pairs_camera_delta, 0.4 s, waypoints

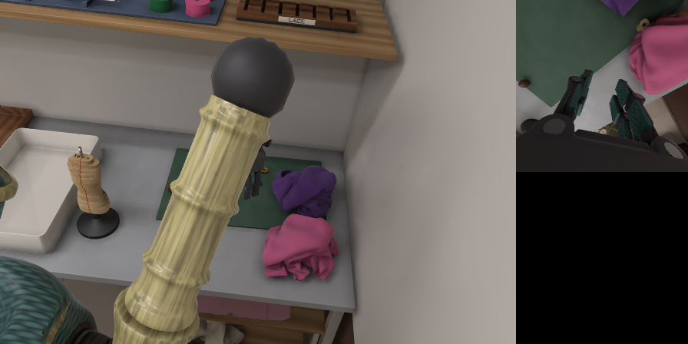R -34 41 1253, -9 74 67, 53 61 -60, 41. Base. Camera 1058, 8 -74 -67

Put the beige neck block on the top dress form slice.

position x=+98 y=+38 z=+49 rotation rx=-3.5 ry=+32.8 rz=+29.4 | base forward=+1 left=+0 turn_left=+0.0
